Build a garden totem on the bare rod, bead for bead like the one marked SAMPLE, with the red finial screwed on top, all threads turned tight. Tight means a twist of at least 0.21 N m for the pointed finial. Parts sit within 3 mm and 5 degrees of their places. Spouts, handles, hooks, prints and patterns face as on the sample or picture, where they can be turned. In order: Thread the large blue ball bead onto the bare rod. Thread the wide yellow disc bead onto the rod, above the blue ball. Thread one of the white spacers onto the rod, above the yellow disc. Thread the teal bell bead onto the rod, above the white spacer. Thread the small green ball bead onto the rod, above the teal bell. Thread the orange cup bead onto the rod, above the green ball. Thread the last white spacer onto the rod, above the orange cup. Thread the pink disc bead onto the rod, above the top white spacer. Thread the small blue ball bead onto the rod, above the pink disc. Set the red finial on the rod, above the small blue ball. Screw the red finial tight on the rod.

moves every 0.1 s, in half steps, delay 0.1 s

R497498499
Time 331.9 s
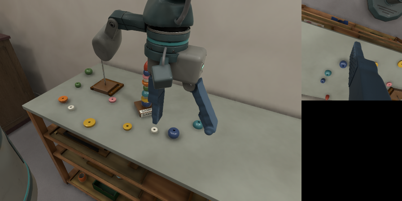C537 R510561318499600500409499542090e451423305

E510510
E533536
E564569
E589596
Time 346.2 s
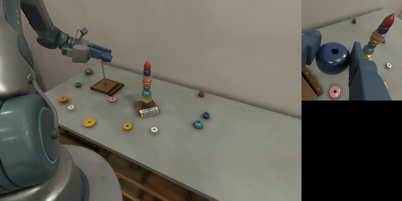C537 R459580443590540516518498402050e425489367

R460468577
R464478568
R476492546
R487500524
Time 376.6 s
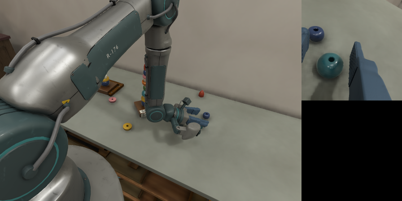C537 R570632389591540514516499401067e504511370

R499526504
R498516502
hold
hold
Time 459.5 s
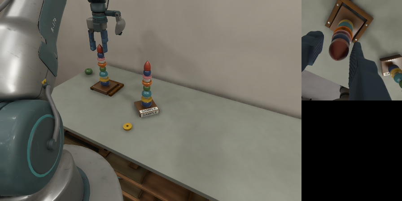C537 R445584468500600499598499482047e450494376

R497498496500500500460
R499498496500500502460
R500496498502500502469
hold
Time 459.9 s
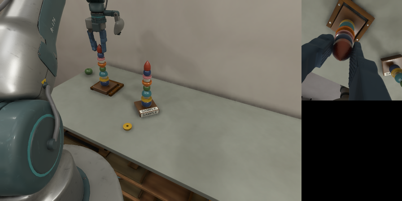C537 R444584468501600498598499482030e449494376

R499496496500504502500
R499496494500526502500
R498496490500552502500
R495496489501578502500
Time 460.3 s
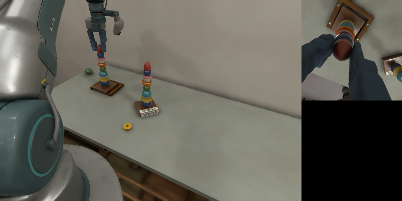C537 R444584467501600499597499474030e449494376

R493496488501596502500
R491498489501606502500
R489498491501608501500
R488498493502610501500
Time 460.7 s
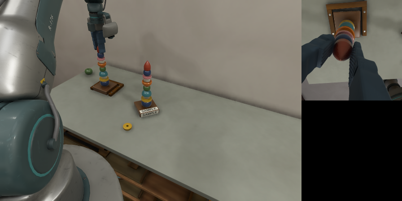C537 R443584465501600498560498420030e448492375

R486498496502612501500
R488498499502612500500
R488498502502610500500
R491498504502610500500
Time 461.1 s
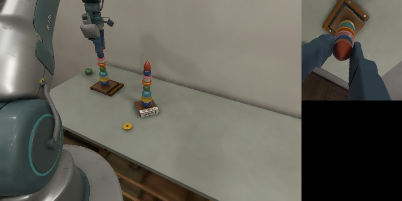C537 R440584465500600498481498402030e447492374

R492498506502612499500
R493498507502612499500
R495496509501610499500
R499496509501610498500
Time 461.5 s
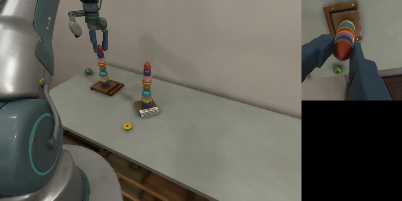C537 R437584466499600498415499448030e446494375

R501496509503612499500
R505496509502612498500
R507496510500610498500
R508496508499610498500
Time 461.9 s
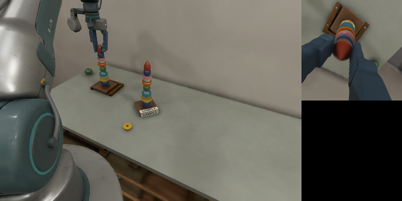C537 R437584469499600499404499528030e446496377

R510496506501612497500
R512496505499612498500
R513496503498610499500
R514496498498610499500
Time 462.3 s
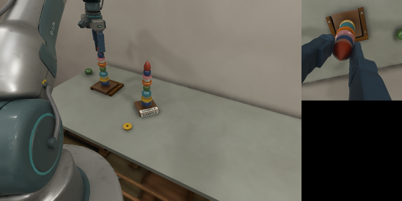C537 R439584471499600500456500590030e447499378

R514498495500612500500
R514496493498612500500
R513496490498610500500
R510496488498608501500
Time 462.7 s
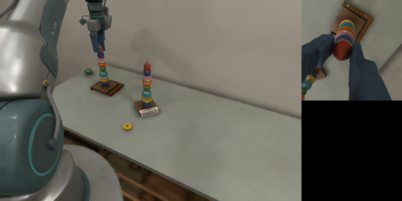C537 R442584472500600500536500593030e448499378

R509496487498604501500
R506496489499588501500
R502496490499566502500
R502496492499536502500
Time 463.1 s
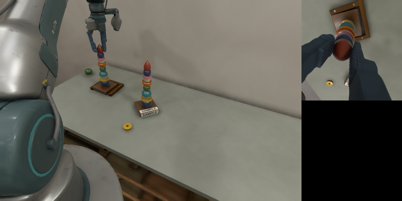C537 R444584470501600500590500544030e449497377

R500496494499512502500
R499496496499502502500
hold
R499496496499500502516
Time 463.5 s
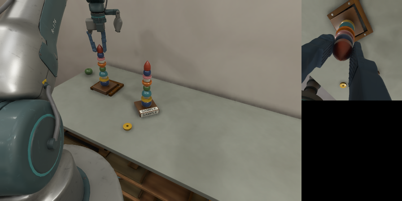C537 R444584469501600499596499529030e449496377

hold
hold
hold
R501496498
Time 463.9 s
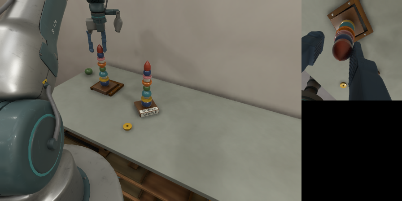C537 R444584469500600499596500529046e449496377

R502496499
R506496500500496500500
R506498502500474500500
R503498505500448500500
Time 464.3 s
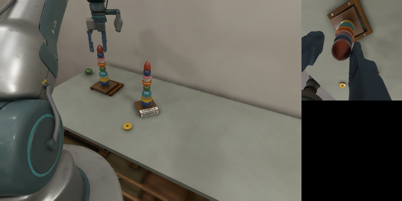C537 R444584470500600499595500532046e449497377

R496498509500422500500
R491496509500404500500
R487496507500394500500
R486496505501390501500
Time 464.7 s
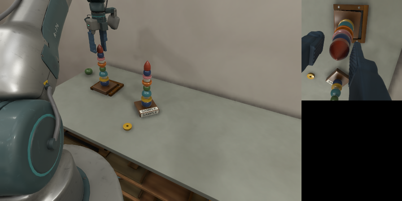C537 R443584472501600499559501581046e449500379

R484498500501390502500
R482498497500390500500
R481496494500390500500
R483496490502388500500
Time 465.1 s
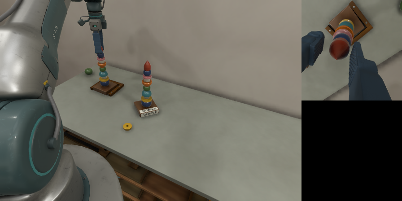C537 R439584473500600499481501598046e447502380

R488496486502388501500
R489496482500390500500
R490496481500390500500
R493498480500390500500
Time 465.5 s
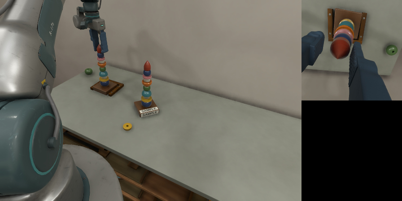C537 R436584471500600500415500552046e445499378

R499496478500390500500
R503496477500388500500
R505496478500388500500
R510496481500390500500
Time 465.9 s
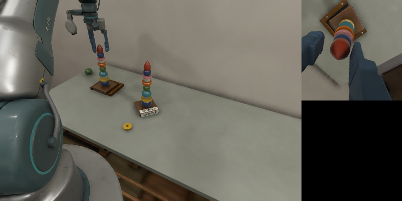C537 R436584467500600500404500472046e445494375

R513498484498390499500
R516496484498388499500
R516496488500388500500
R518496491500390500500
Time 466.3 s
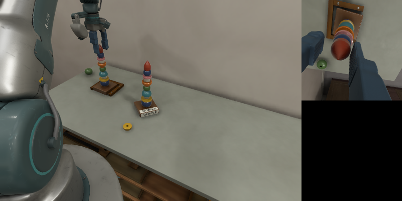C537 R438584464500600499456499410046e446491374

R519498495500390500500
R520498499502390500500
R520498503502388498500
R517496507501388498500
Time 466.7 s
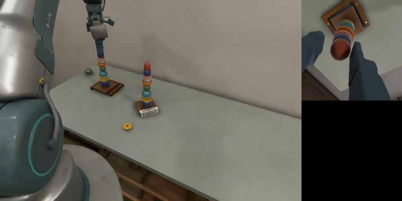C537 R442585464499600499536499407046e448490373

R513496509500392500500
R512498510500398500500
R508496509500412500500
R504496507500434500500
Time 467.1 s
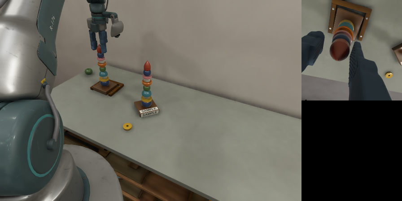C537 R445584466500600499591500460046e450493375

R503498503502464499500
R504498499502488500500
hold
hold
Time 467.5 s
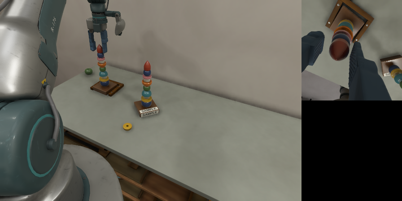C537 R445584468500600499598500482046e450494376

R495496497
R489496498500500500460
R491496498500500500460
R497498496500500500460
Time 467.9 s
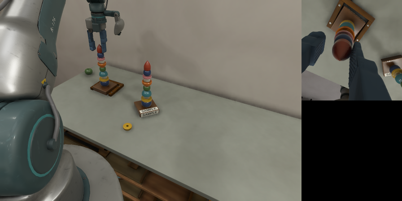C537 R444584468500600499598500482036e449494376

R499496496500500500470
R499496496500504502500
R499496492500526502500
R498496490500552502500
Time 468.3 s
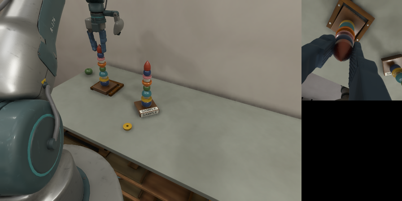C537 R444584468501600499598499479028e449494376

R495498487501578502500
R492496486501596502500
R490498487501606502500
R488498489501608501500
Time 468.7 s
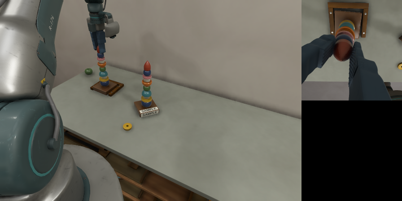C537 R443584466501600498574498433028e448493375

R486498492502610501500
R485498495502610501500
R486498499502610500500
R486498500502612500500
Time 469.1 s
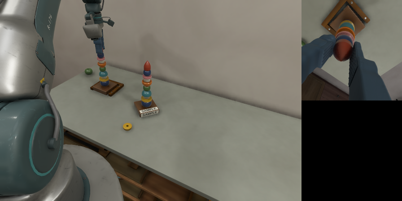C537 R440584465500600498492498400028e447492375

R488498502502612500500
R489498505502610499500
R491498508502610499500
R493496510501612499500
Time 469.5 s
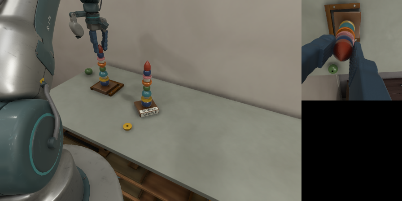C537 R438584466499600498421498439028e446493375

R496496510503612499500
R500496511503610499500
R503496510500610498500
R507496510500610498500
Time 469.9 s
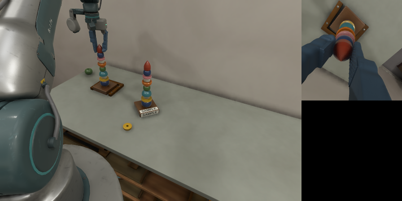C537 R437584469499600499401499517028e446496377

R508496508501610498500
R511496508499612498500
R514496504499612498500
R514496501498610499500
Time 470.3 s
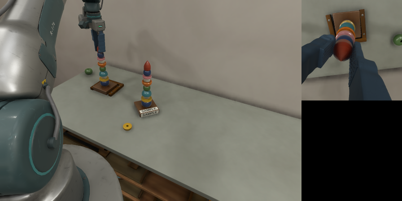C537 R438585471499600500446500584028e446498378

R514496498498610499500
R516496496498612499500
R514496493498612500500
R515496490498610500500
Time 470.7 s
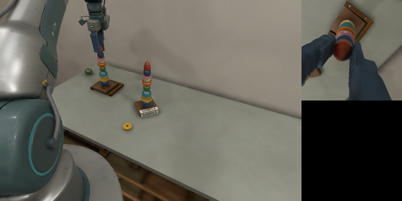C537 R441585472500600500526500597028e447499379

R512496487498608501500
R510496486498604501500
R506496486499588501500
R504496488499566502500
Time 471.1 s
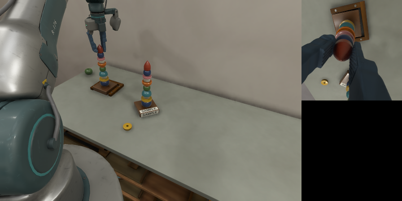C537 R443585470501600500587499550028e448497378

R503496490499536502500
R500496494499512502500
hold
hold
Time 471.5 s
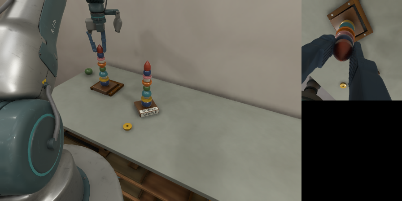C537 R444585469501600500596499529028e449496377

hold
R501496496499500502518
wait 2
R499496496
hold
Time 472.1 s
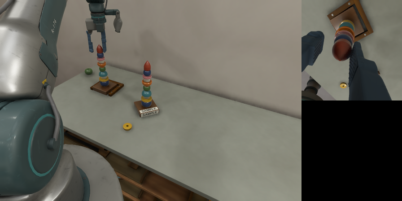C537 R444585469501600499596500529046e449496377

R503498497
R506498500500496500500
R507498504500474500500
R502496507500448500500
R496496509500422500500
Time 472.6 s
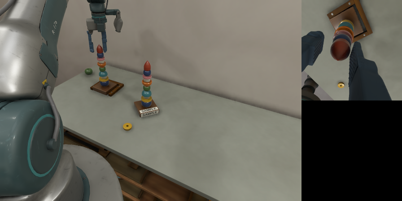C537 R444585470500600499593500536046e449497378

R491496509500404500500
R487498507500394500500
R484496503500390500500
R483496498500390500500
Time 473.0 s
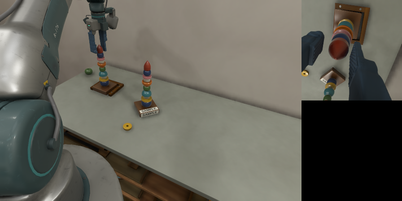C537 R443585473501600499550501586046e448501380

R482496497501390502500
R483498494500388502500
R485498491500388500500
R485496487502390501500
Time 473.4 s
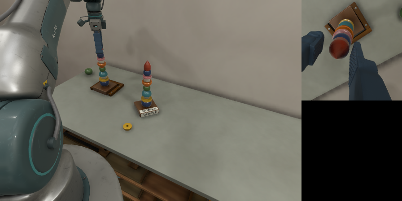C537 R439585473500600499470501595046e446502380

R486496483502390501500
R491496479500390500500
R494498479500388500500
R499496478500388500500
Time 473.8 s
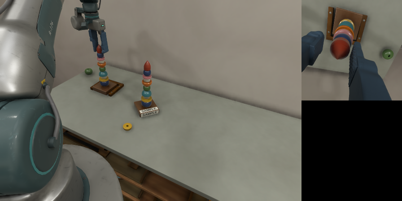C537 R436585470500600500410500543046e445498378

R503496477500390500500
R506496480500390500500
R510496481500388500500
R514496482498388499500
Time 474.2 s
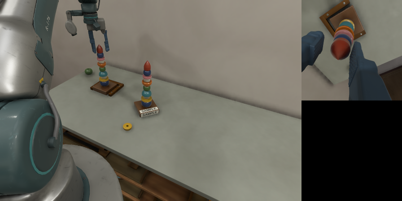C537 R436585466500600500407500462046e445493375

R516496484498390499500
R517496489500390500500
R518498491500388500500
R519498495500388500500
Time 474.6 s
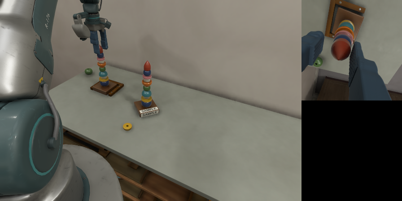C537 R439585464499600499466499406046e447490374

R520496499500390500500
R518496503502390500500
R517498507502390499500
R513498509501390498500
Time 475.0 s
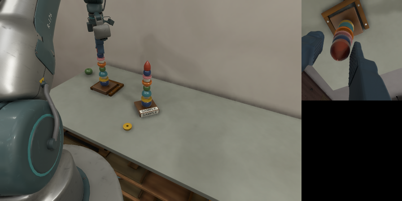C537 R443584464499600499546499411046e449491374

R510498510500396500500
R508496509500414500500
R506496506502434499500
R503496503502462499500
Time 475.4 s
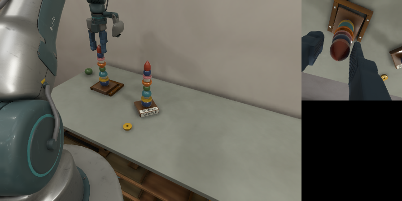C537 R445585467500600498594500466046e450494376

hold
hold
hold
R495496497
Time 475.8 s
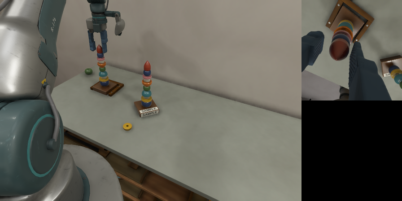C537 R445585468500600499598500483046e450494376

R491498495500500500460
R491498497500500500460
R497498496500500500460
R500496498500500500460
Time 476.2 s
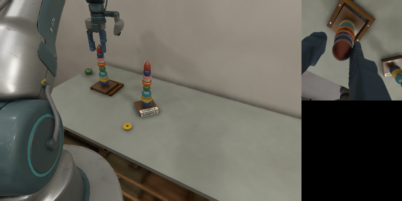C537 R444585468500600499598499482033e449494376

R499496496500500500490
R499496496500500502490
R499496496500504502490
R499496494500526502500
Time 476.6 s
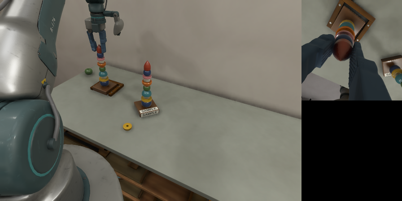C537 R444585468501600499598499482030e449494376

R498496490500552502500
R495496489500576502500
R493496488501594502500
R490496487501606502500
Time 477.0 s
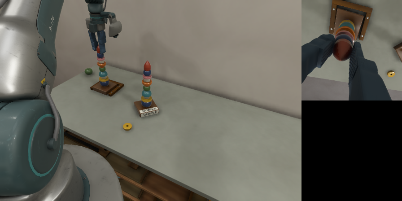C537 R443585466501600498581499442030e449493375

R488496489501610502500
R488496493502610501500
R487496496502610501500
R486496499502610500500
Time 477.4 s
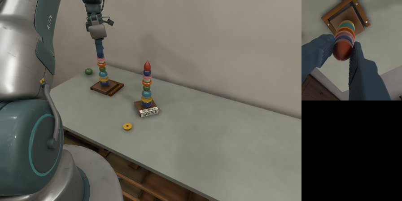C537 R441585464500600498513498401030e448492374

R488496502502610500500
R489496504502610500500
R490496506503610501500
R493496507503610501500
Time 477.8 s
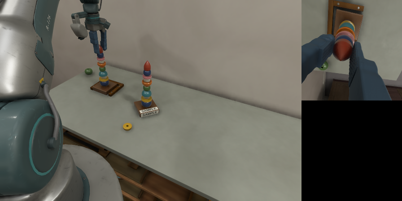C537 R438585465500600498437499423030e446492375

R494496508503612500500
R498496511503612499500
R500496511503610499500
R502496511502610498500
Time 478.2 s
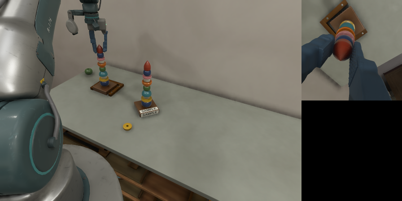C537 R436585468499600499400499494030e446495376

R504496512502612498500
R507496511501614498500
R509498509500614500500
R509496506501614502500
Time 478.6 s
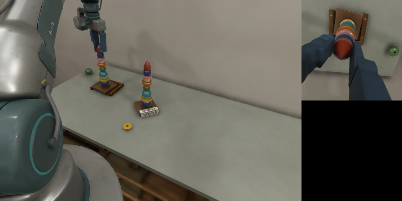C537 R438585470500600499427501569029e446498378

R510496504502614501500
R512496500500614500500
R511498497500616500500
R511498495500616500500
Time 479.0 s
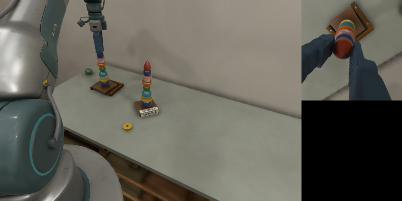C537 R440585472500600499499501600030e447500379

R509496493500610500490
R512496492500592500490
R510496493500572500490
R505494494500544500500
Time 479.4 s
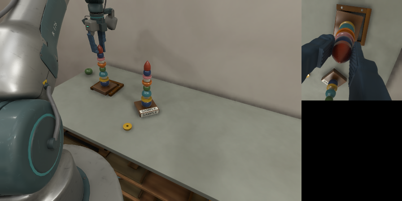C537 R442585471500600499564501577030e448499378

hold
hold
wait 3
R500494497500504500517
hold
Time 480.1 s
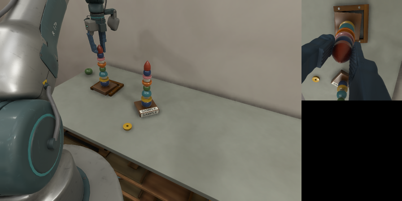C537 R443585471500600499572500569029e448498378

hold
hold
hold
R500496494500502500500
